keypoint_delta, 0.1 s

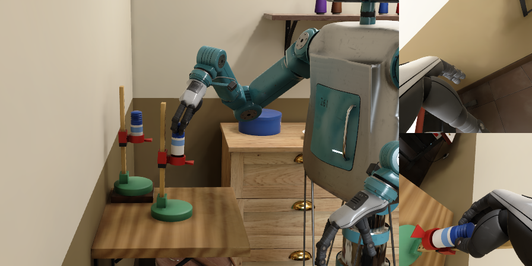R -45 358 1458, -32 95 5, -31 -6 -95, 22, tips 10 30 123, 21 65 124, 3 70 125. L 297 501 988, 5 100 2, 95 -5 32, 96, tips 15 12 123, 21 -106 124, 4 -106 125. Base. Camera 610, 0 25 97, 100 -1 0

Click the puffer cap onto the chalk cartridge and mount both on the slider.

R500507502496500484504500511t506530487i499479492m501488496 L500500500
